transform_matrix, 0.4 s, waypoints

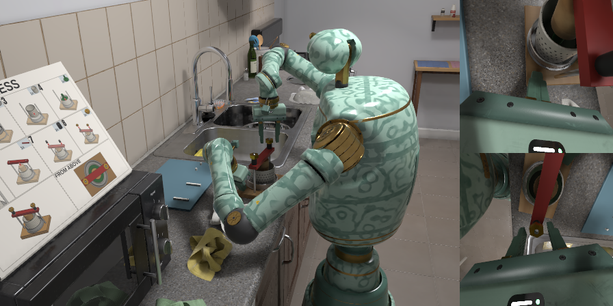R 307 -116 160, -1 0 -100, 96 28 -1, 42. L 376 23 35, -22 -53 -82, -92 39 -1, 0. Base. Camera 59 1314 726, 24 -89 -39, -97 -25 -4
right matrix: -0.279 0.960 -0.011 0.307 0.960 0.279 -0.002 -0.116 0.001 -0.011 -1.000 0.160; gripper: 0.042
left matrix: -0.327 -0.919 -0.219 0.376 -0.749 0.393 -0.532 0.023 0.576 -0.010 -0.818 0.035; gripper: 0.000
base: 0.000 0.000 0.000

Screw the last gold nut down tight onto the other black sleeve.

right matrix: -0.280 0.960 -0.012 0.307 0.960 0.280 -0.002 -0.116 0.001 -0.012 -1.000 0.159; gripper: 0.035
left matrix: -0.325 -0.919 -0.221 0.376 -0.755 0.393 -0.525 0.023 0.570 -0.004 -0.822 0.029
